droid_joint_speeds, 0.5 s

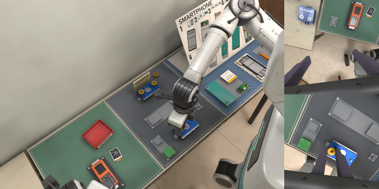R joints 115 15 -116 108 -70 66 83, 380 -32 852, 0 0 -100, -1 -100 0, 24. L joints -23 125 34 95 122 -93 23, 420 390 1036, 0 0 -100, 0 -100 0, 128. Torso joints 278. Base. Camera 246 396 1743, 32 -47 -83, -87 -48 -6

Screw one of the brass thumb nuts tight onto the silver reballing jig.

[0.21, -0.12, -0.22, 0.00, 0.21, -0.21, 1.89, 1.00, 0.00, 0.00, 0.00, 0.00, 0.00, 0.00, 0.00, 0.00, -0.002, 0.000, 0.000, 0.000]
